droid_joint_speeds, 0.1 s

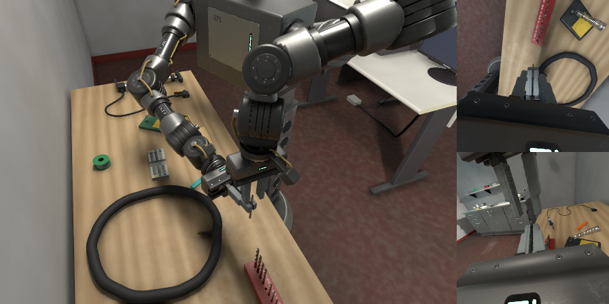R joints 65 -17 -96 67 9 -3 -113, 474 388 206, 17 99 -1, 99 -17 0, 4. L joints -38 137 33 112 -62 27 36, 475 396 250, 0 0 -100, 93 -36 -1, 24. Torso joints 767. Base. Camera 816 643 762, -53 -50 -68, -70 72 2

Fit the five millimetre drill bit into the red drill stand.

[0.00, -0.01, 0.00, -0.03, 0.00, 0.02, 0.01, 1.00, -0.04, 0.00, -0.01, -0.01, 0.03, -0.03, 0.00, 0.78, 0.000, 0.000, 0.000, 0.00]
